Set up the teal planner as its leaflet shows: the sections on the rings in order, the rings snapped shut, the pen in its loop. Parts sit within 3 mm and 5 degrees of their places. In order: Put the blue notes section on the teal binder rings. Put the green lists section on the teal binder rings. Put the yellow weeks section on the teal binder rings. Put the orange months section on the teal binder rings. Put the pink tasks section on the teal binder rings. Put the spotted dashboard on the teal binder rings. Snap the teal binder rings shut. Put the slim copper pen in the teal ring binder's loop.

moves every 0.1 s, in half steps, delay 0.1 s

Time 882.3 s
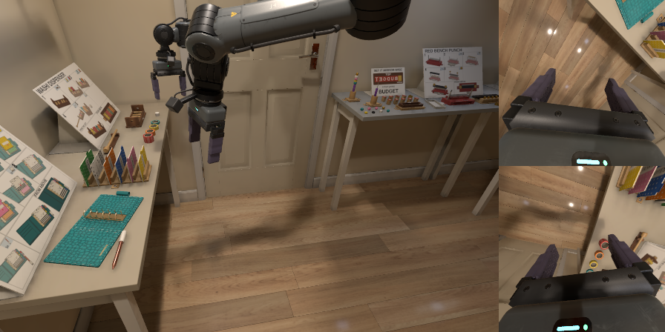C534 R422594509499600491418494443094e507537548 L468592402484599503443489582094e547507376

hold
B500500503
B500500510
B500500520
B499500529
B499500539
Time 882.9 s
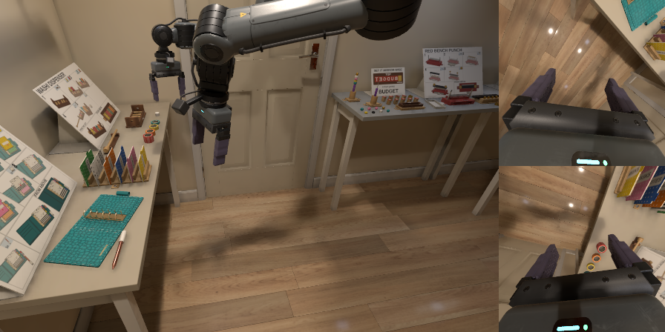C534 R422594504499600491421494439094e505537547 L473592399484599502440489579094e551507376

B499501547
B500501555
B500500562
B499500567
B498500572
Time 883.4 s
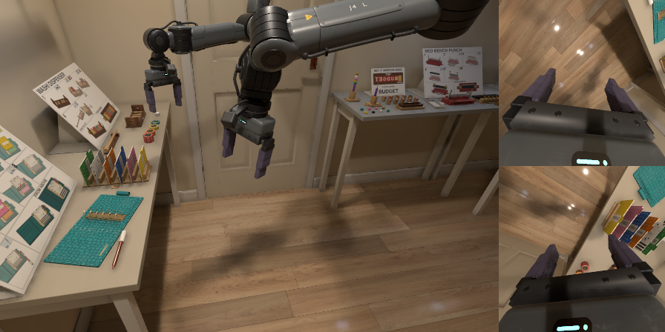C534 R426594476501600491435494424094e499537536 L497592384484599499425489565094e577507377

B499501575
B499501578
B499500579
B499500579
B499500577
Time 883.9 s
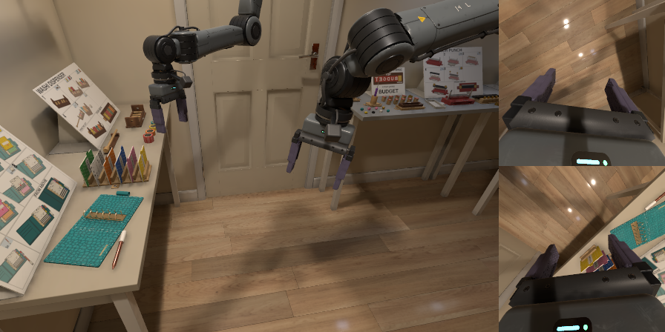C534 R441594440504600492460494409094e494537519 L537592373485599494409489540094e614507389

B499501574
B499501570
B499500565
B499500559
B499500551
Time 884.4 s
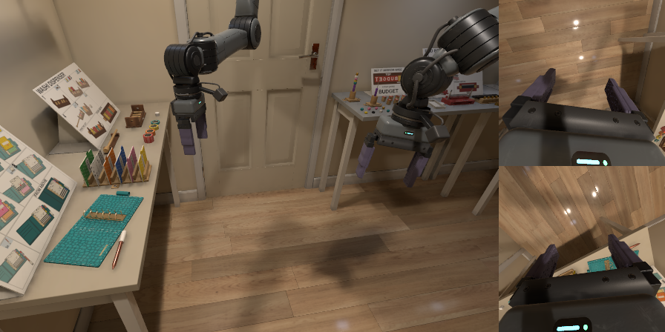C534 R464594412506600493486494401094e494537502 L574592373487599490402489514094e645507410

B499500543
B500500535
B500501526
B500501516
hold
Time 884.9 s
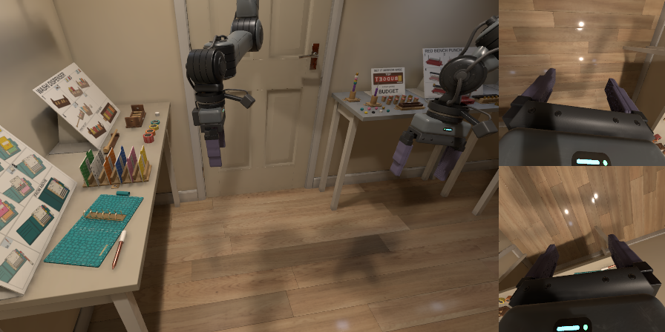C534 R479594400507600494500494400094e496537492 L593592376489599489401489500094e660507425

hold
hold
hold
hold
R497500500
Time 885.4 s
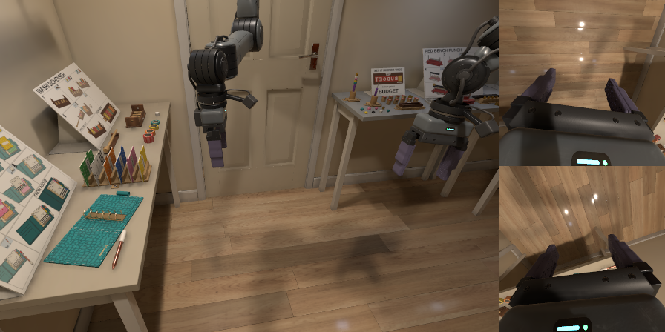C534 R479594400507600494500494400094e496537491 L594592377489599489401489500094e661507426

R493502502499500501500
R483506503496498504500
R469510506493498507500
R458510510490496513500
R444512513488494516500
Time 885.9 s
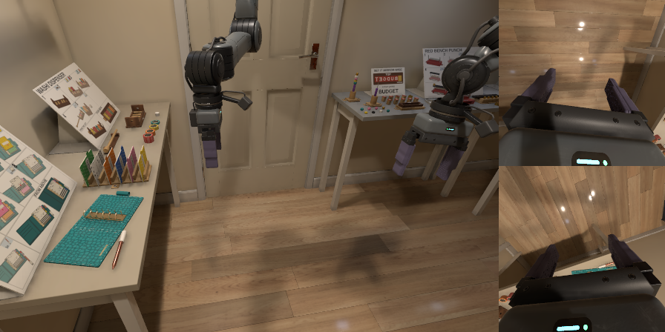C534 R474596401502599490502490401094e495538494 L594592377489599489401489500094e661507426

R434512517485492519500e478512540
R423510520485490524500e477512547
R414506523482488530500e469512556
R406498529481484534500e462510566
R402488534481480540500e459506572
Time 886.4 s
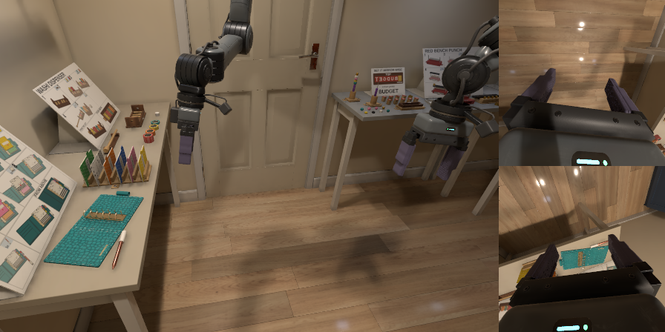C534 R453598406482595474516477404094e488541506 L594592377489599489401489500094e661507426

R400476535484476546500e457502575
R405464536486472550500e452498579
R412450535487468554500e447490582
R422438530492464558500e442482578
R433428524496458562500e438474571
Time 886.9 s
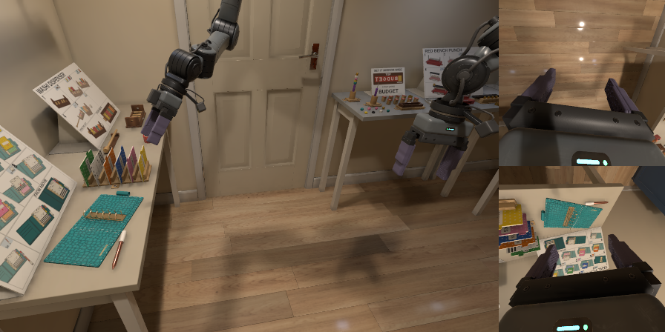C534 R428588416452574453551480416094e475541527 L594592377489599489401489500094e661507426

R448424517503454566500e432466565
R464422512510452568500e428458556
R475424506514452569500
R483428503519452570500
R490436504524452570500e422438530
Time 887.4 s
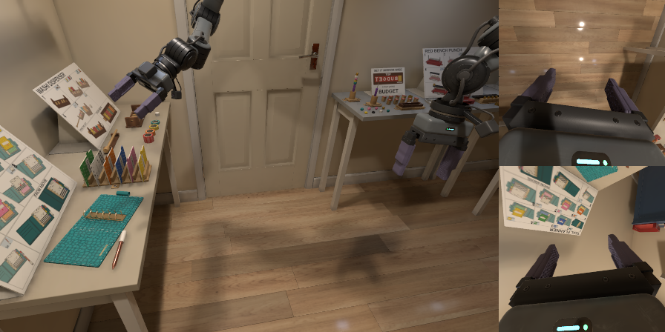C534 R416567419441543431581530449094e456531543 L594592377489599489401489500094e661507426

R493442507527452573500e420430526
R496446513529454574500e427426524
R500450520529456574500e433420521
R502456524529458574500e437416520
R501460528529460574500e442412517
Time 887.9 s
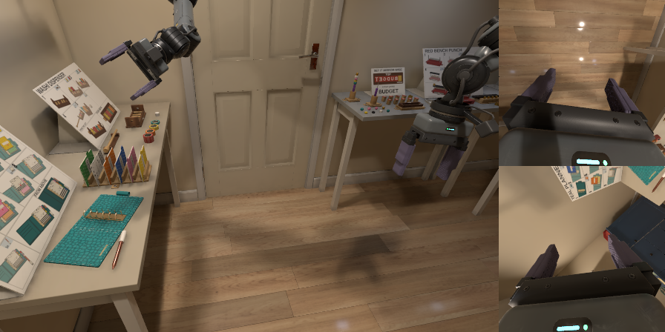C534 R416552423452525416549587498094e436511551 L594592377489599489401489500094e661507426

R504464534527462573500e449408513
R502468538526464572500e458406515
R500470544526466569500e465404514
R500472547524468567500e472406512
R497472550523468566500e479408508
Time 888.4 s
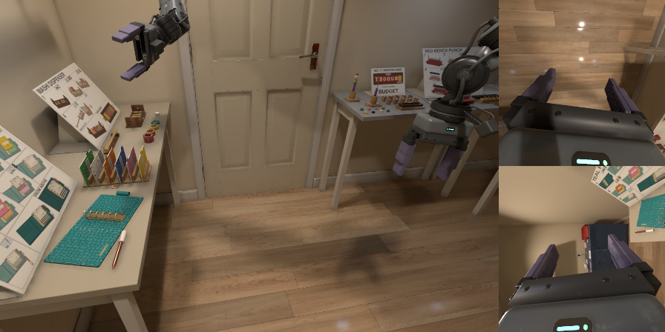C534 R416542434468521407478593528094e422485555 L594592377489599489401489500094e661507426

R496474551521470562500
R493472551520474558500
R494474550518476556500
R494474550517476552500
R493474548515478548500e506428506
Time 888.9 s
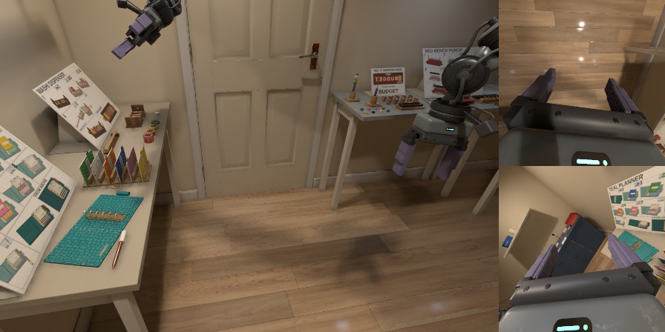C534 R415535448480525405425558531094e418460557 L594592377489599489401489500094e661507426

R493474545514480544500
R494474541512482539500
R494478538512484536500
R495478534509486531500
R495480528508488527500
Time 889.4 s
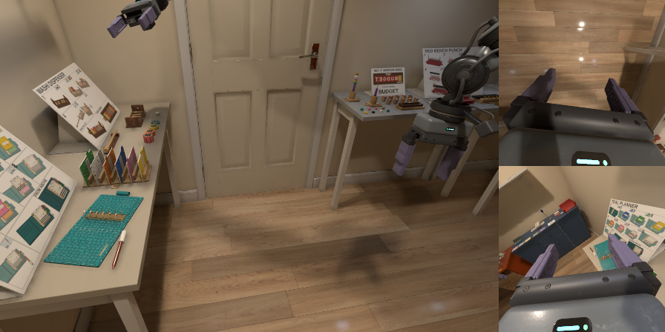C534 R413528460486530406404521521094e420441557 L594592377489599489401489500094e661507426

R496484524506490522500e510468504
R498486520505492518500e510476507
R498488514503494514500
R497492509503496511500
R499496504
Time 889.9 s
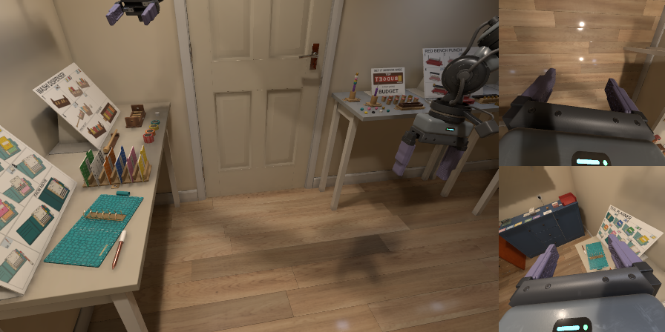C534 R412524466488533406401502513094e423432557 L594592377489599489401489500094e661507426

R500500503
hold
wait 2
R500502500 L500502500
R500508500e500508500 L500508500e500510500
R500518500e500518500 L500518500e500520500
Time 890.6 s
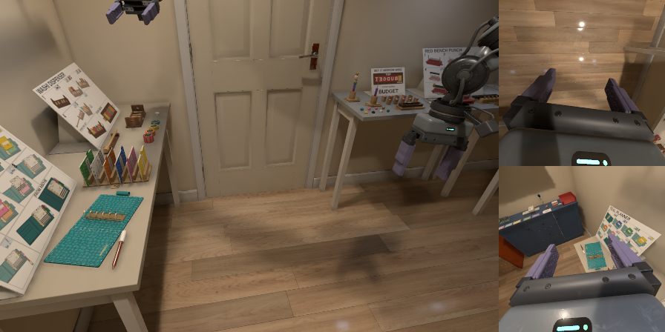C534 R412524466488533406401500513094e423431557 L594592377489599489401489500094e661507426

R500526500e500526500 L500528500e500528500
R500534500e500534500 L500534500e500534500
R500542500e500542500 L500542500e500540500
R500548500e499548501 L500548500e500544500
R500552500e497552500 L500552500e499546501
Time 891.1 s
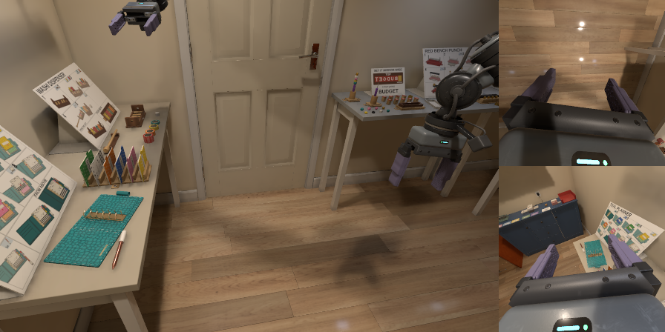C534 R412532466488533406401500513094e423439557 L594601377489599489401489500094e660515426

R500546500e499546501 L500546500e499544501
R500540500e500540500 L501540501e500540500
R500540500e500538500 L500538500e500538500
R500538500e500538500 L500538500e500538500
R500538500e500538500 L500540500e500538500
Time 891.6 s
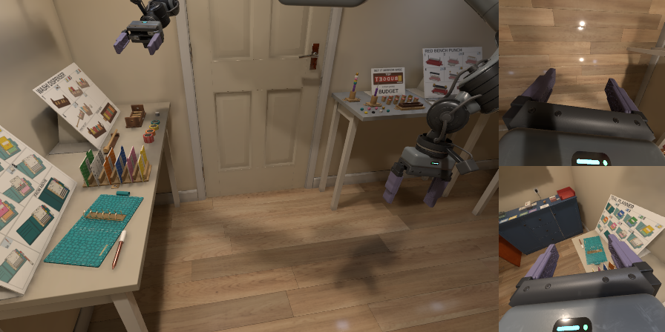C534 R412545466488533406401500513094e423452557 L594613377489599489401489500094e660527426

R500538500e500538500 L500538500e500538500
R500538500e500536500 L500536500e500538500
R500536500e500536500 L500536500e500538500
R500536500e500536500 L500538500e500538500
R500536500e500536500 L500538500e500538500
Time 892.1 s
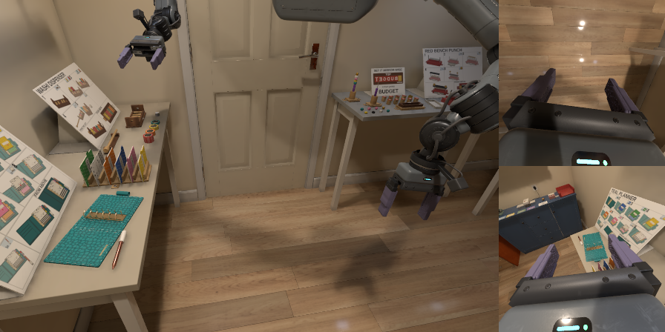C534 R412555466488533406401500513094e423462557 L594624377489599489401489500094e660537426

R500538500e500536500 L500536500e501538499
R500540500e500540500 L500538500e501540499
R500542500e500542500 L500542500e500542500
R500542500e500542500 L500544500e500542500
R500542500e500542500 L500542500e500542500
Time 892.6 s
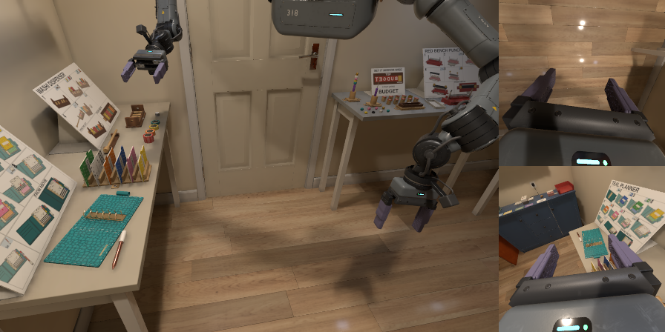C534 R412566466488533406401500513094e423473557 L594635377489599489401489500094e660548426

R500540500e500540500 L500540500e500542500
R500542500e500542500 L500542500e500542500
R500542500e500542500 L500542500e500542500
R500542500e500540500 L500540500e500540500
R500540500e500540500 L500540500e500540500
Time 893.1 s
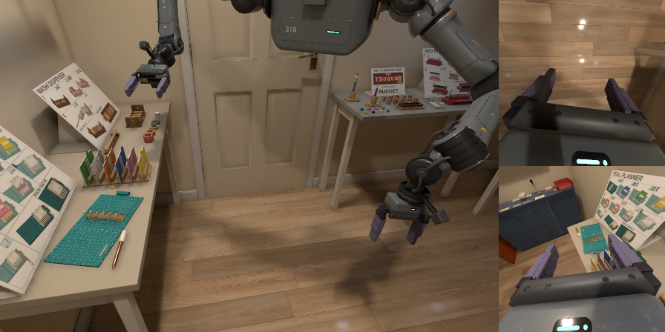C534 R412578466488533406401500513094e423485557 L594646377489599489401489500094e660560426

R500540500e500540500 L500540500e500540500
R500538500e500538500 L500540500e500540500
R500534500e503534500 L500534500e501538499
R500526500e504526498 L500526500e504534498
R500518500e503518500 L500516500e501524499
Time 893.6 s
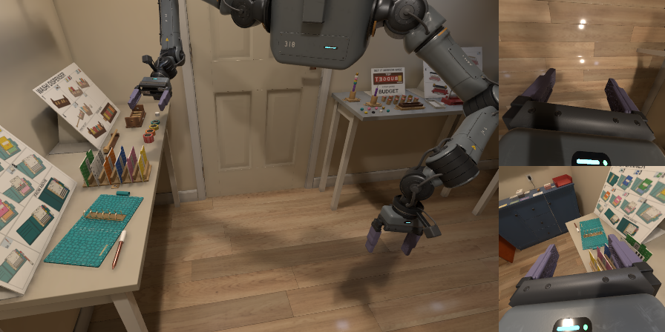C534 R412589466488533406401500513094e423496557 L594657377489599489401489500094e660571426

R500508500 L500508500
hold
R500502500
hold
hold
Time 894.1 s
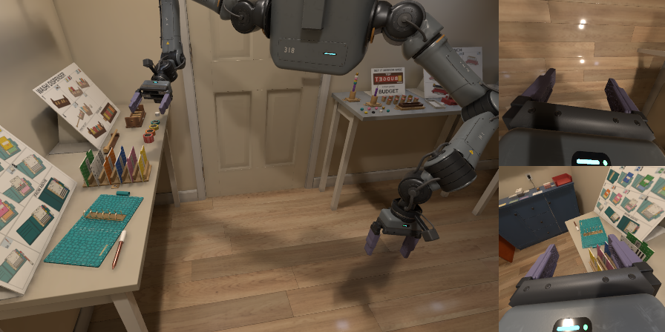C534 R412591466488533406401500513094e423498557 L594659377489599489401489500094e661574426

R490508499501496501460
R476516496503492500460
R462522494503490500460
R453528494504486501500
R449532496506484500500
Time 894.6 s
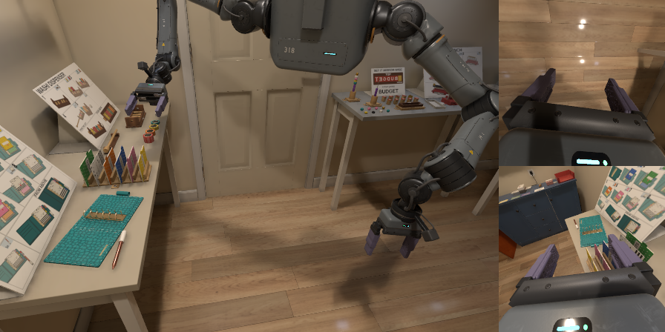C534 R407594466493534406400500508094e422501557 L594659377489599489401489500094e661574426

R450532494506484500500
R449532493507486501500
R450532494506486500500
R452536496506486500500
R457542495504488501460
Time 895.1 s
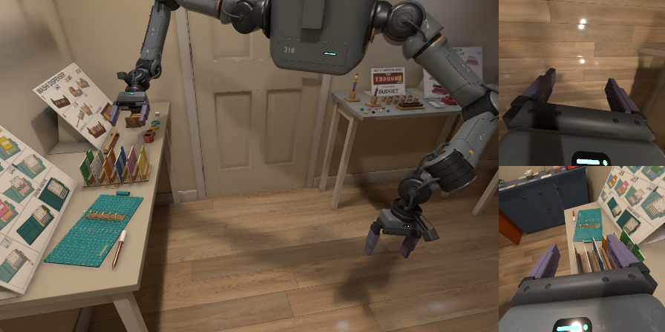C534 R393603464507539408400500492082e420511557 L594659377489599489401489500094e661574426

R466548495504490501460
R474552498503492500463
R483556498501496501500
R490558499501498501500
R496556499
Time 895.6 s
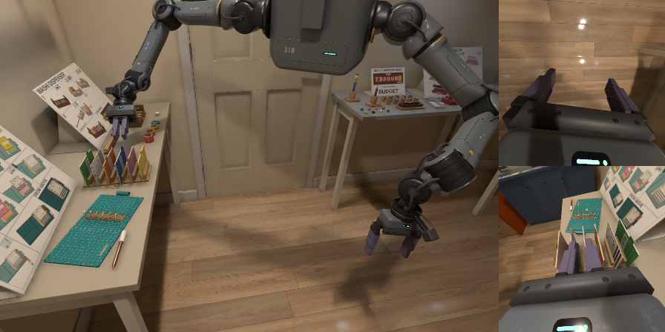C534 R384616463515542410401500483016e418529556 L594659377489599489401489500094e661574426

R499552499
R500540500
R499528501
R499516501
hold
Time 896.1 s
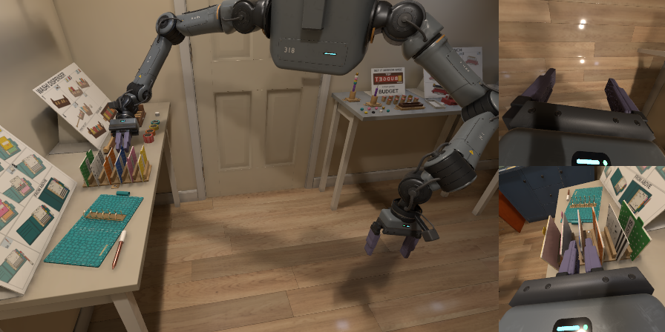C534 R384628463515542411401500483016e419541556 L594659377489599489401489500094e661574426

R500502500
hold
hold
hold
R500500500500500500484
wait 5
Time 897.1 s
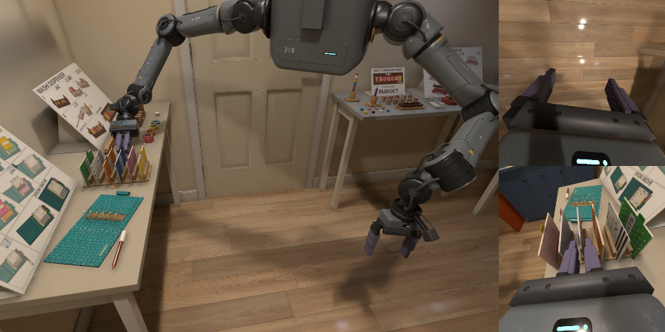C534 R384630463515542411401500483009e419542555 L594659377489599489401489500094e661574426

hold
hold
R500494500
R500484500
R500470500
R500456500
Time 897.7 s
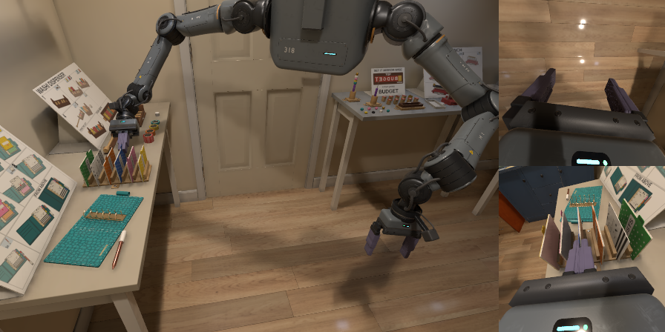C534 R384628463515542411401500483002e419540556 L594659377489599489401489500094e661574426

R500452497497506494500
R501452490490516488500
R504454484484524482500
R505458480483528481500
R505462474483528481500
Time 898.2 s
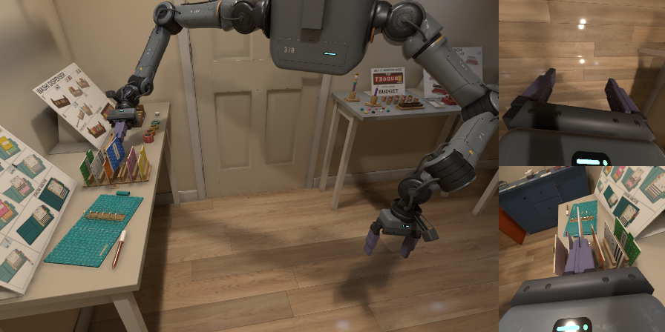C534 R384615461508536407400507494002e418531557 L594659377489599489401489500094e661574426

R508466472483528481500
R511472469483528481500
R512476467484528479500
R512480464484528479500
R513482463484528482500
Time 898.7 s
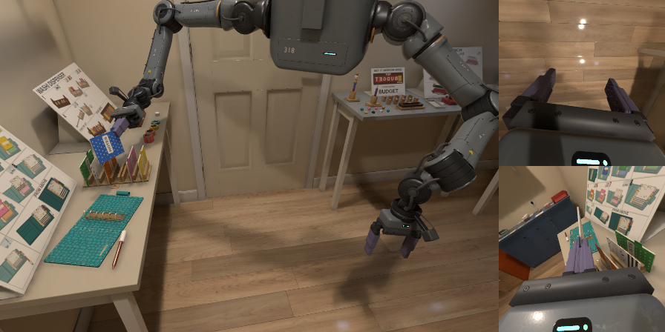C534 R386607453488521403405527518002e418530557 L594659377489599489401489500094e661574426

R515488461484528482500
R516492460484528479500
R516496460484528479500
R517500461484528482500
R519504460484528482500
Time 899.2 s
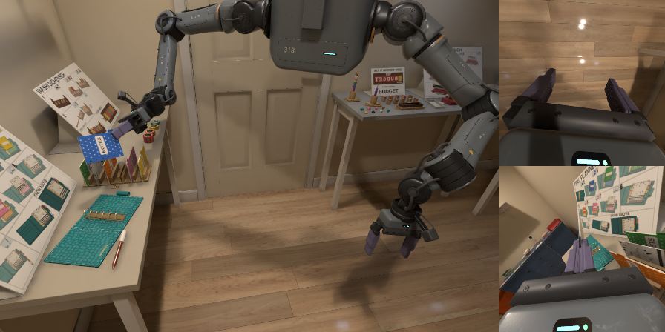C534 R390604442465511407420548536002e419540556 L594659377489599489401489500094e661574426

R517510459484528479500
R516514460484528479500
R517516461484528482500
R519520463484528482500
R517524461484528479500
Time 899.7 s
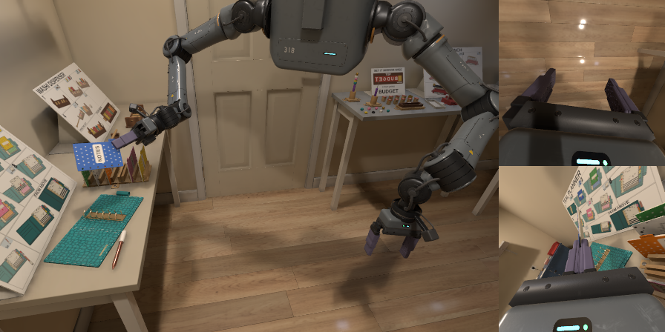C534 R395606431442506418442568546002e425563551 L594659377489599489401489500094e661574426

R516526463484528479500
R516528466485528481500
R516532468485528481500
R515532470483530481500
R513534471483530481500
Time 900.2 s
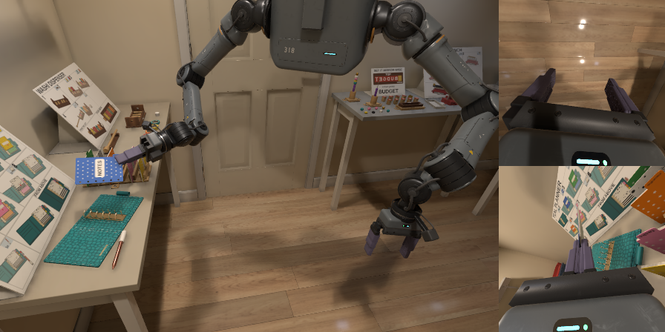C534 R400614421424508436470583546002e439586536 L594659377489599489401489500094e661574426

R514536474485528481500
R512536478485528481500
R511536483485528481500
R508536486484528479500
R504532490483528481500
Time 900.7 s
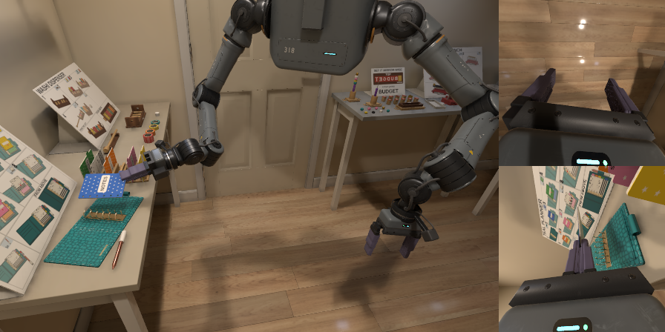C534 R403624415411516457498593537002e456600517 L594659377489599489401489500094e661574426

R504530496488522486500
R504526498e533510479
R501518501e521508495
R500510503500500500500e508504500
hold
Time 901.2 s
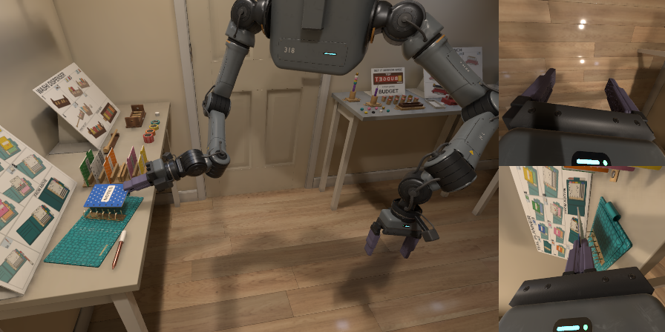C534 R404632413407522469513595528002e466603507 L594659377489599489401489500094e661574426

R499500499
hold
hold
R500502500
R500504500503500500500
R501508501
